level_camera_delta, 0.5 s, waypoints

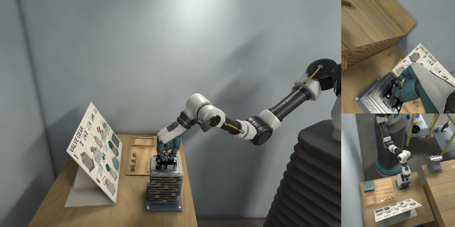R 25 482 632, -1 100 1, -95 -1 -31, 5, tips 16 32 125, 16 61 126, 7 45 70, -10 41 62, -22 41 55. Base. Camera 698, 3 43 90, 100 -8 0

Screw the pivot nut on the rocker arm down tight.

R500500500500500500495t487505499i512495499m500500500r500500499l500500500
